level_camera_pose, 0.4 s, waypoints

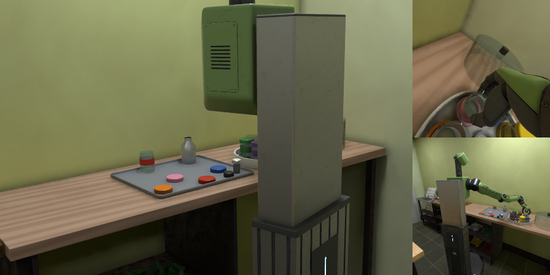R 248 408 1962, 0 100 0, 83 0 56, 47, tips 16 14 124, 24 76 125, 6 75 126, -10 43 55. Base. Camera 496, -1 21 98, 100 3 0
R562602741500600500583500556047t500500500i500500500m500500500r500500500 B500500500

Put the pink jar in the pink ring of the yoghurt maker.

R560592738500600499588500547066t500491500i500512500m500513500r500499505
